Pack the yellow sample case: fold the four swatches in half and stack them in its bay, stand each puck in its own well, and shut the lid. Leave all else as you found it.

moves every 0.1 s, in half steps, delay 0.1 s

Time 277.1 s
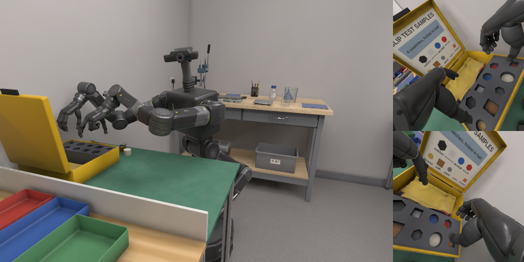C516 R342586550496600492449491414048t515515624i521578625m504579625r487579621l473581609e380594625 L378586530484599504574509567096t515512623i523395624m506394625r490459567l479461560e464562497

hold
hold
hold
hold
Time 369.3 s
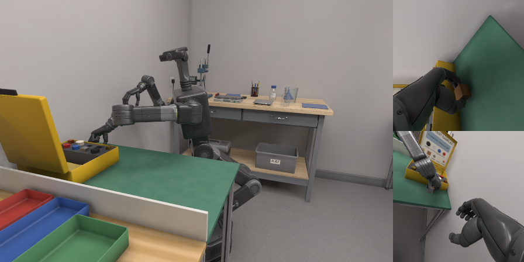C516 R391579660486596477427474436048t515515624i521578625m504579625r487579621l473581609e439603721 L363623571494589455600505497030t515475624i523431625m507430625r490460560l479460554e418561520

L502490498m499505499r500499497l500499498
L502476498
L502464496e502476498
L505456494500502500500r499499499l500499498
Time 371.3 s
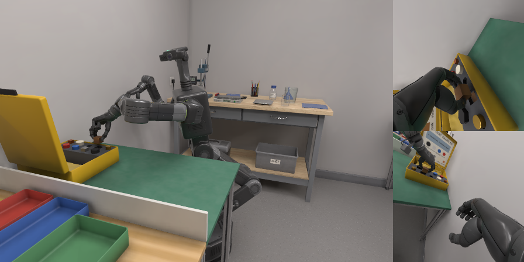C516 R391579660486596477427474436048t515515624i521578625m504579625r487579621l473581609e439603721 L376599547479589459594506465030t515475624i523431625m506430625r490458556l478458551e443550487

L507524489
L505512494
hold
hold
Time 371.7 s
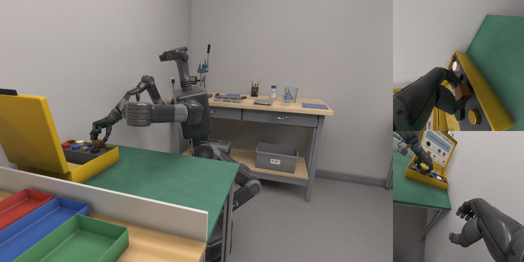C516 R391579660486596477427474436048t515515624i521578625m504579625r487579621l473581609e439603721 L377603546480589459594505465030t515475624i523431625m506430625r490458556l478458551e444552486

hold
L498502498
L496504498
L496504498
hold
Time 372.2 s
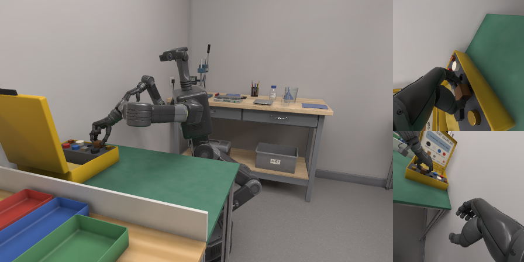C516 R391579660486596477427474436048t515515624i521578625m504579625r487579621l473581609e439603721 L376604546480589459594505465030t515475624i523431625m506430625r490458556l478458551e443552486

hold
L502498500
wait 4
L504500498
L504504498
L502510498
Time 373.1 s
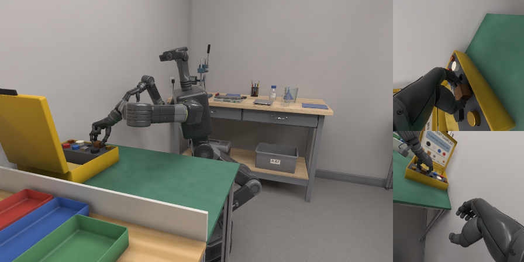C516 R391579660486596477427474436048t515515624i521578625m504579625r487579621l473581609e439603721 L376604546480589459594505465030t515475624i523431625m506430625r490458556l478458551e443553486

hold
L502502500
hold
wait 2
L502504498
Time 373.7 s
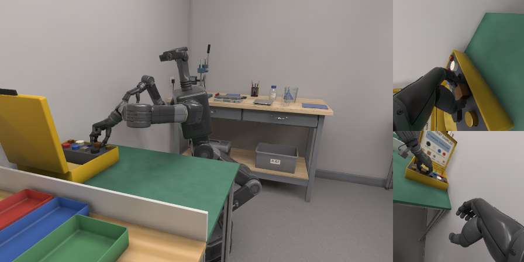C516 R391579660486596477427474436048t515515624i521578625m504579625r487579621l473581609e439603721 L376606546480589459594505465030t515475624i523431625m506430625r490458556l478458551e443554486

L502510498t500493499i500504500m500504499
Lt500498500i500501500m500501500
Lt500501500i500499500m500499500
Li500498500m500498500
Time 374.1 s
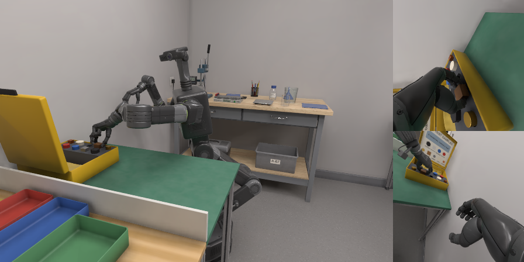C516 R391579660486596477427474436048t515515624i521578625m504579625r487579621l473581609e439603721 L376606546479589459594506465031t515477624i523431625m506430625r490458556l478458551e443554486

Lt500501500i500497500m500498500
Lt500502500i500496500m500497500
Lt500502500i501495501m500497500
Li501495501
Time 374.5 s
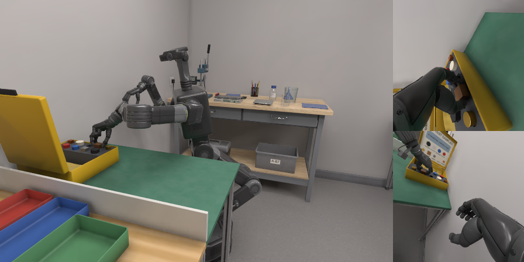C516 R391579660486596477427474436048t515515624i521578625m504579625r487579621l473581609e439603721 L376607546479589459594506465035t515478624i522430625m506427625r490458556l478458551e443554486

Lt501502500i501495501
Lt500501500
Li501495501
hold
Li502495500
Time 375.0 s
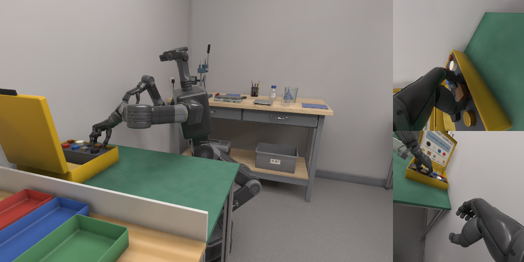C516 R391579660486596477427474436048t515515624i521578625m504579625r487579621l473581609e439603721 L376606546479589459594506465039t515480624i523427625m506426625r490458556l478458551e443554486

Li502495500
hold
hold
hold
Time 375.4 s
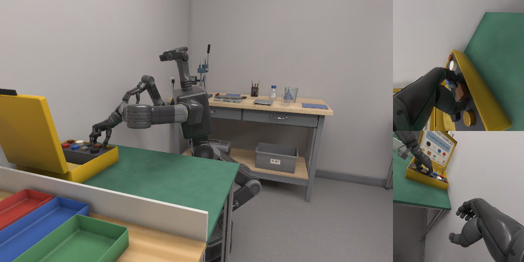C516 R391579660486596477427474436048t515515624i521578625m504579625r487579621l473581609e439603721 L376606546479589459594506465040t515480624i523425625m506426625r490458556l478458551e443554486

hold
L502490500i501498501
L502476500
L498464498i500501500r500500501l500500501
L498464496i499503500r500500503l500501504
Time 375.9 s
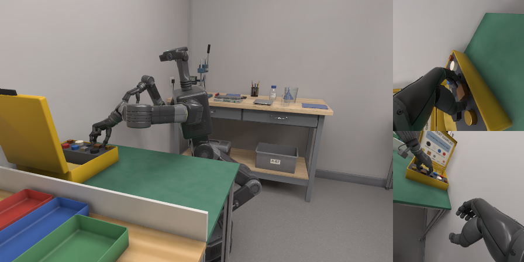C516 R390579660486596477427474436048t515515624i521578625m504579625r487579621l473581609e439603721 L376604546480589459594505465041t515480624i524423626m506426625r490458556l478458551e443553486

L495474491502500500500t500501500r500501504l501503504
L493486487504498498500t500499500i500503500m500501500r500502509l501502508
L488494483508494497500t500496500m500502500r500502507
L480496478513490493500t500499500i500503500r500501505l500500504e509496493
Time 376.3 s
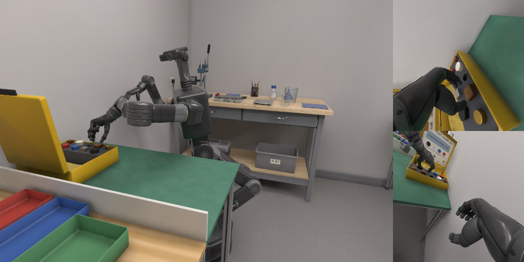C516 R391579660486596477427474436048t515515624i521578625m504579625r487579621l473581609e439603721 L374600544481590460594505466039t515480624i524426626m506426625r490459563l479461557e445552485

L475498471519486492500t500499500
L471496467523482490500t500495499i499504499m500503499r500500499l500500499
L468496462527480489500t500496500i500504500m500505500r500500501l501500500
L464496460529480489500i500505500
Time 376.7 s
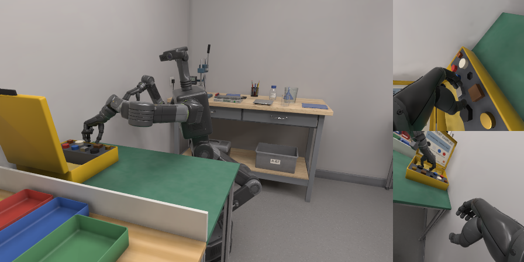C516 R391579660486596477427474436048t515515624i521578625m504579625r487579621l473581609e439603721 L369600539490595472597503477032t515476624i523430625m506429625r490460565l478461559e446552484

L464498460527482491500t500498501m500504501r500500501l500500501
L464498462523484494500t500497500i500505500m500505500
L464502462520488498500t500496500
L462506462516492500500t500498500i500501500m500501500
